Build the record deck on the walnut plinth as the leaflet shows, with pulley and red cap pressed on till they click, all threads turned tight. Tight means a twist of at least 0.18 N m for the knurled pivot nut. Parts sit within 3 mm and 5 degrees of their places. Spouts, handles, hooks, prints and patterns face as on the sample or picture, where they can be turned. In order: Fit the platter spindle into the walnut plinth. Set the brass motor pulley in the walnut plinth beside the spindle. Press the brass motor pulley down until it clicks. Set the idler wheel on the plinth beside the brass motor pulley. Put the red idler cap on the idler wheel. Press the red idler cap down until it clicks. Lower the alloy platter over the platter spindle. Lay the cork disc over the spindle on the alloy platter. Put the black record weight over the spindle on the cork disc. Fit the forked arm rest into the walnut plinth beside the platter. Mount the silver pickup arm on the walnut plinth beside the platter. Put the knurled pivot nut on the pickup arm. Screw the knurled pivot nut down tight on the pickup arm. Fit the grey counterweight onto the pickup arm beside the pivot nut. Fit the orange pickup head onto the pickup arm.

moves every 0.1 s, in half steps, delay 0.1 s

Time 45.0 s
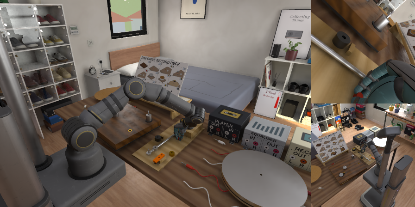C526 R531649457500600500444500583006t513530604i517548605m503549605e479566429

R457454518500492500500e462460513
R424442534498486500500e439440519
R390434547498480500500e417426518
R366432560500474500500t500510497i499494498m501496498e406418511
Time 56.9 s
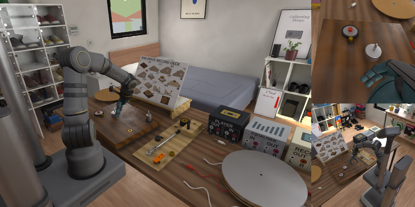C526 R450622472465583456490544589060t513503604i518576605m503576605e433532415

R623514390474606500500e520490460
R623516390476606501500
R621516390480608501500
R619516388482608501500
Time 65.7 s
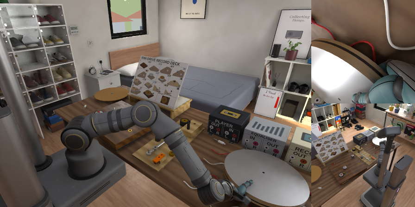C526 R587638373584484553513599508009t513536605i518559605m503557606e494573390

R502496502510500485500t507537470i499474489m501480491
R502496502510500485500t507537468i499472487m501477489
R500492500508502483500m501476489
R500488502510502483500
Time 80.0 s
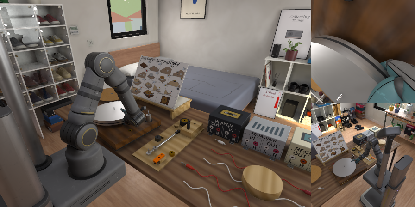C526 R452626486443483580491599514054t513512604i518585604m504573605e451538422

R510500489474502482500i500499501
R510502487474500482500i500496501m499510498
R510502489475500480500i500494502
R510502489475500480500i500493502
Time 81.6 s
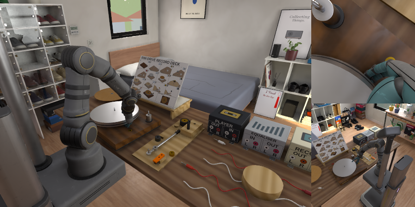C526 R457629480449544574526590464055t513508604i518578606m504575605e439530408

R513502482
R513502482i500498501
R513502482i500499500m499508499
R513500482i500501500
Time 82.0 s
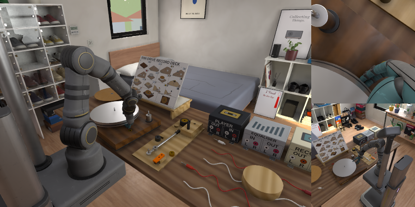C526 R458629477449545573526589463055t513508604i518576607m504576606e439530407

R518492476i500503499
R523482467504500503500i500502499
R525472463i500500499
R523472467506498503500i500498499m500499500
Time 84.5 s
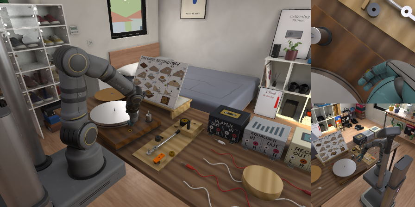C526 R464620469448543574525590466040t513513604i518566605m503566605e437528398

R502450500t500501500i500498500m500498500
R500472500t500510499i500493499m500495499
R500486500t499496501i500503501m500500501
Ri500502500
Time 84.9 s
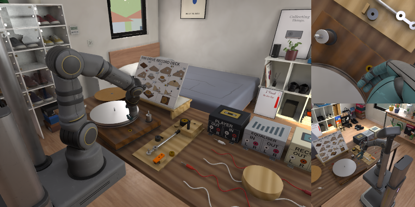C526 R464612469448543574525590466029t513519604i518560605m503563605e435528392

R502498500m500501500
hold
Ri500501500
B500502500
B499507500
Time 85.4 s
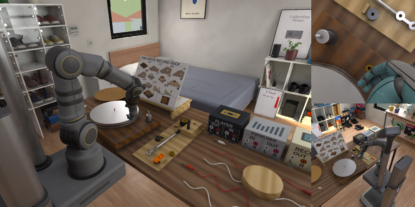C526 R464612469448543574525590466035t512515605i518563605m503563605e434528392

B498515500
B497524500
B497533499
B496541499
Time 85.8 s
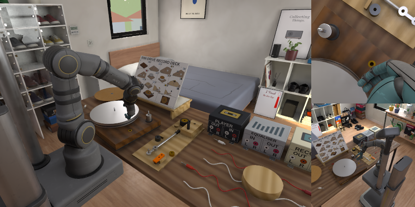C526 R460612472448543574525591466036t512515605i518564605m503563605e430528395

B495547499
B494554500
B494560500
B493565499
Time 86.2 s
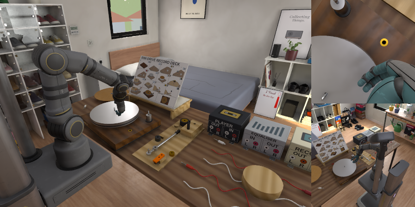C526 R445612482448543574525590466036t512515605i518564605m503563605e415528406

B493568499
B492572499
B492575499
B492576499
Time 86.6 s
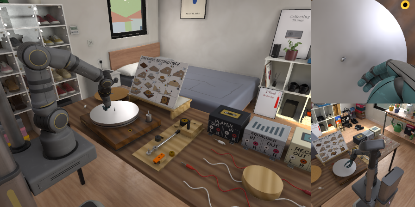C526 R422612498448543574525590466036t512515605i518564605m503563605e392528421

B492576499
B492575499
B492574499
B492571499
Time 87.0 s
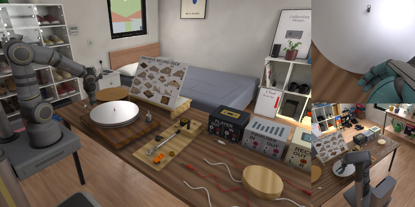C526 R397612516449543574525590466036t512515605i518564605m503563605e367528439

B493568499
B493563499
B494558499
B494551499
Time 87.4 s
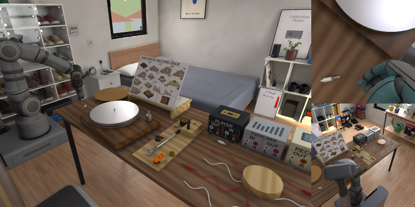C526 R374612532449543575525590465036t512515605i518564605m503563605e344528455

B495545500
B496538500
B497530500
B498521499
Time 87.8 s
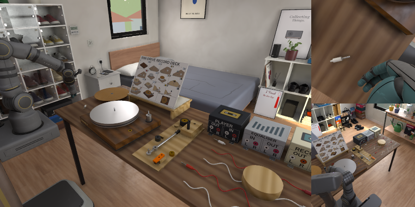C526 R359612543449543575525590465036t512515605i518564605m503563605e328528466

B499513500
hold
hold
hold
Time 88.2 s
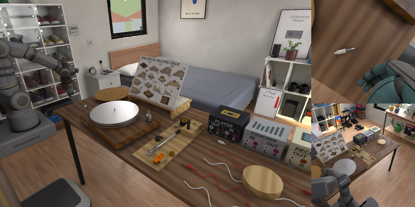C526 R354612546449543575525590465036t512515605i518564605m503563605e323528469

hold
hold
R519508507498504500500
R540518516498510500500
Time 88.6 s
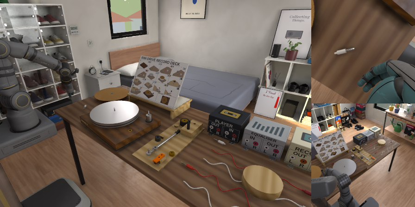C526 R354612546449543575525590465036t512515605i518564605m503563605e323528469

R576538531496520497500
R609552544494528497500
R634566554492536497500
R647572557490540497500
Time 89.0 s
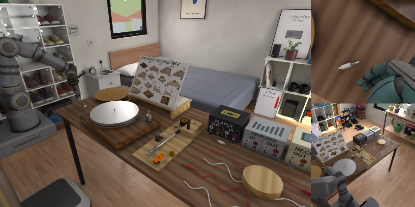C526 R367618552458545579522589461036t512515605i518564605m503563605e328529479

R651576560490540497500
R653576560490540497500
R649574560490540497500
R641570557492538497500
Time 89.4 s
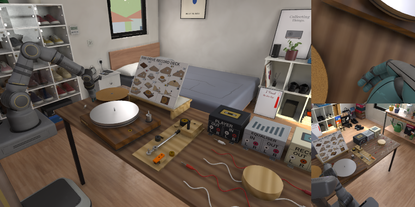C526 R392631562476550583513586451036t512515605i518564605m503563605e340538499

R615556545494532497500
R582540532496524497500
R548522519
hold
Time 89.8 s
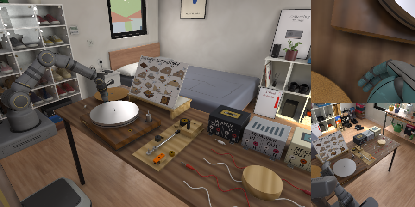C526 R410640569491554584505584447036t512515605i518564605m503563605e351551511

hold
hold
hold
R499508504
R498518512498502500500
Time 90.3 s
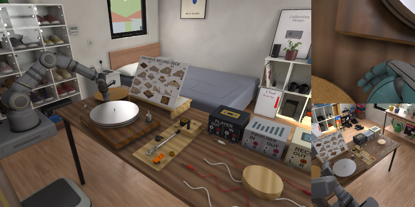C526 R412641570493554584505584447036t512515605i518564605m503563605e352554512

R498524526
R497522538
R496514544
R495508546
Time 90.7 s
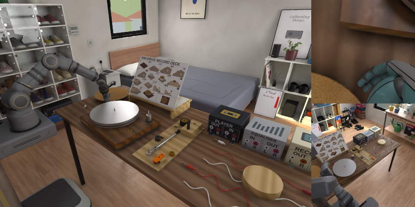C526 R412644574493555584505584446036t512515605i518564605m503563605e352556514

R496502540
R497498532
R499498520
hold
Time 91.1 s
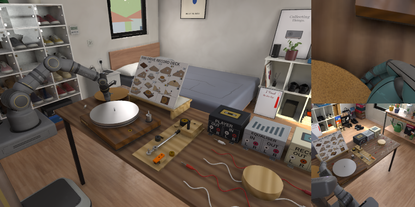C526 R411645581493555584505584446036t512515605i518564605m503563605e352560517

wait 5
R500500498
hold
hold
hold
R500498498508500501500t500506500i500495500m500496500
R501498496514500502500
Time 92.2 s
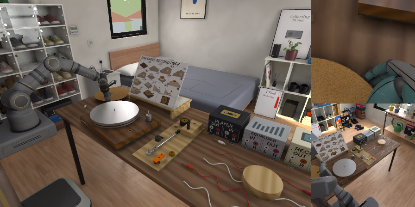C526 R411645581493554584505584446036t512515605i518563605m503563605e352561518

R501498494520500503500t500506500m500496500
R501498492522500501500t500506500i500495500m500496500
R501498492522500501500t500505500i500495500m500496500
R501498492522500501500t500505500i500495500m500496500
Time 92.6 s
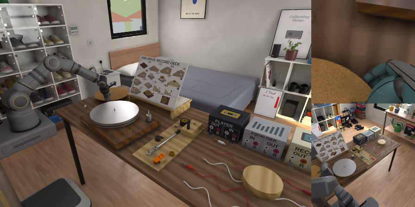C526 R411645581493545589504589455023t512522605i518558605m504558605e354559515

R501498494520498503500t500505500i500495500m500496500
R501500494520500503500t500505500i500495500m500496500
R501500494522500503500t500505500i500495500m500496500
R501498494522500501500t500505500i500494500m500495500
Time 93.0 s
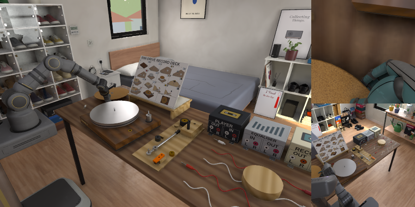C526 R411644580492534594503594466012t513528605i518552606m504553605e357557511

R503498494522500501500t500506500i500494500
R501498494520500501500t500506499i500494499m500495500
Rt500505499i500493499m500495500
R500498498508500501500t500501499i500498499m500495500
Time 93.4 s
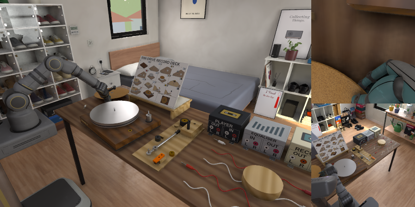C526 R411644579492522597502597478001t513534605i518547606m504548605e361557507

R500492498506500501500m500500499
R502486500508500501500t502521491i498487494m500495497
R500474498514500502500t506538477i497476487m501490494
R500464500518500501500t509545464i497468479m501484491
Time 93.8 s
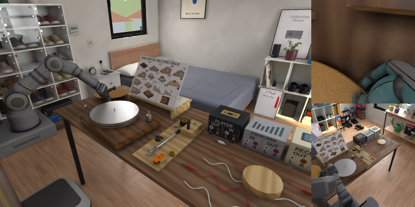C526 R411642579492518598501598482000t512535604i517545605m503546605e362557506

R500458498522500501500i498468478
R500456500522500501500m500484490
R502462498520500503500
R500472500516498502500
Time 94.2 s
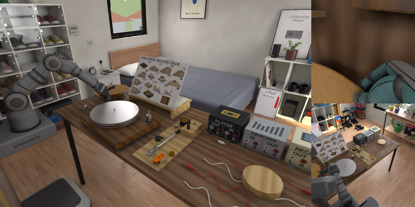C526 R411635579492507599501600493000t513536604i518545605m503546604e363554502

R502482498
hold
R500496500502500500500
hold
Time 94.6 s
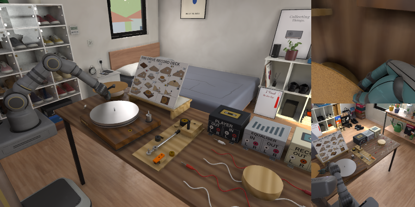C526 R411632579491501600500600499000t513536604i518545605m503546604e363553500

R500500500
hold
R501496494
R502486488500502500500
R501470476500504500500
R504452460500508500500
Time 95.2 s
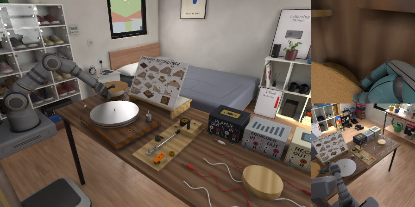C526 R411631578492501600500600499000t513536604i518545605m503546604e363553500

R504434444500510500500
R506418430500512502500
R508412418500512502500
R509412410500514502500
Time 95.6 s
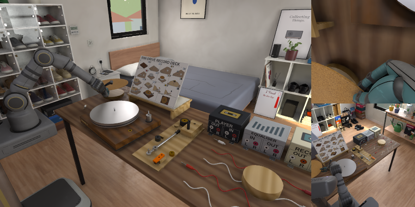C526 R412621569498502600500600498000t513536604i518545605m503546604e358545495

R508424402500516502500
R509438394500518502500
R510454386500518502500
R511470380500518502500
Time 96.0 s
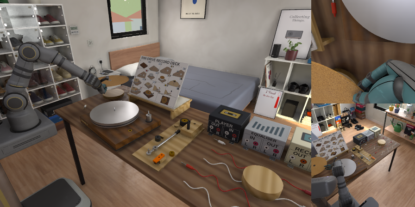C526 R414608553507502600499600498000t513536604i518545605m503546604e349536486

R510484376500520502500
R510494372500520502500
R510502372500522502500
R512508372500520502500
